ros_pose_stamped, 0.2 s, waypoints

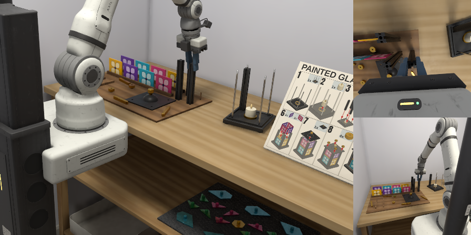R 576 -1 158, 17 0 -98, 0 -100 0, 20. Base. Camera -669 -1005 626, 70 60 -39, 67 -74 6
pose: {position: {x: 0.5765, y: -0.0014, z: 0.1583}, orientation: {x: 0.996, y: -0.002, z: 0.087, w: 0.001}}
gripper: {position: 0.0198}
base: {forward: 0.0000, left: 0.0000, turn_left: 0.000}

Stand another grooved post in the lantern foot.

pose: {position: {x: 0.5767, y: -0.0014, z: 0.1861}, orientation: {x: 0.996, y: -0.002, z: 0.087, w: 0.001}}
gripper: {position: 0.0087}
